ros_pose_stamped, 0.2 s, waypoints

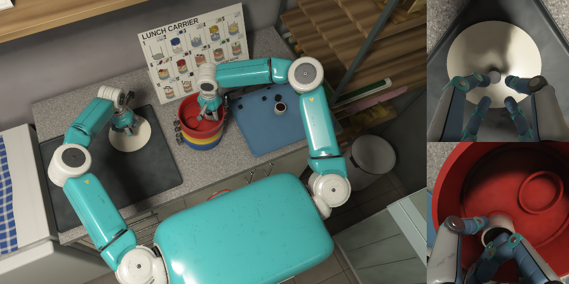R 481 -99 137, 1 -3 -100, 100 4 1, 40, tips 0 -25 122, -17 0 78, 0 28 126, 11 0 102. L 576 205 68, 1 -1 -100, 4 -100 1, 31, tips 0 22 123, 23 0 123, 0 -23 123, -22 0 123. Base. Camera -93 126 1156, 40 -17 -90, -38 -93 0
right_pose: {position: {x: 0.4810, y: -0.0993, z: 0.1372}, orientation: {x: 0.693, y: 0.721, z: -0.009, w: 0.015}}
right_gripper: {position: 0.0397}
right_thumb: {thumb_x: 0.0000, thumb_y: -0.0247, thumb_z: 0.1221}
right_index: {index_x: -0.0171, index_y: 0.0000, index_z: 0.0785}
right_middle: {middle_x: 0.0000, middle_y: 0.0284, middle_z: 0.1260}
right_ring: {ring_x: 0.0108, ring_y: 0.0000, ring_z: 0.1019}
left_pose: {position: {x: 0.5760, y: 0.2049, z: 0.0675}, orientation: {x: 1.000, y: 0.018, z: 0.003, w: 0.003}}
left_gripper: {position: 0.0312}
left_thumb: {thumb_x: 0.0000, thumb_y: 0.0220, thumb_z: 0.1233}
left_index: {index_x: 0.0226, index_y: 0.0000, index_z: 0.1232}
left_middle: {middle_x: 0.0000, middle_y: -0.0226, middle_z: 0.1235}
left_ring: {ring_x: -0.0221, ring_y: 0.0000, ring_z: 0.1228}
base: {forward: 0.0000, left: 0.0000, turn_left: 0.000}

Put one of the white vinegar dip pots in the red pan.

right_pose: {position: {x: 0.4810, y: -0.0994, z: 0.1369}, orientation: {x: 0.693, y: 0.721, z: -0.009, w: 0.015}}
right_gripper: {position: 0.0475}
right_thumb: {thumb_x: 0.0000, thumb_y: -0.0296, thumb_z: 0.1221}
right_index: {index_x: -0.0175, index_y: 0.0000, index_z: 0.0795}
right_middle: {middle_x: 0.0000, middle_y: 0.0313, middle_z: 0.1260}
right_ring: {ring_x: 0.0141, ring_y: 0.0000, ring_z: 0.0986}
left_pose: {position: {x: 0.5760, y: 0.2049, z: 0.0676}, orientation: {x: 1.000, y: 0.018, z: 0.003, w: 0.003}}
left_gripper: {position: 0.0311}
left_thumb: {thumb_x: 0.0000, thumb_y: 0.0221, thumb_z: 0.1227}
left_index: {index_x: 0.0233, index_y: 0.0000, index_z: 0.1223}
left_middle: {middle_x: 0.0000, middle_y: -0.0225, middle_z: 0.1235}
left_ring: {ring_x: -0.0222, ring_y: 0.0000, ring_z: 0.1228}
